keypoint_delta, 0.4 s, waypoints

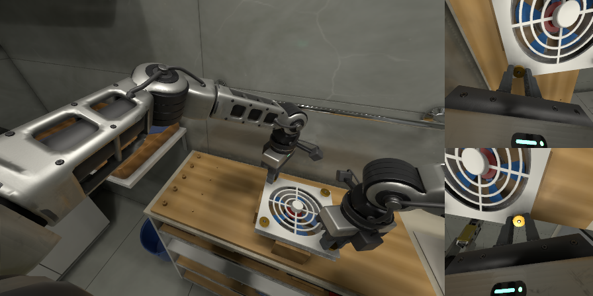R 248 409 162, 0 100 0, 100 0 8, 22. L 159 409 356, 0 100 0, -68 0 -73, 22. Base. Camera 1327, 0 63 77, 100 0 0

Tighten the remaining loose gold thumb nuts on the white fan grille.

R499500500521500527482500473 L500500500496500534503500466
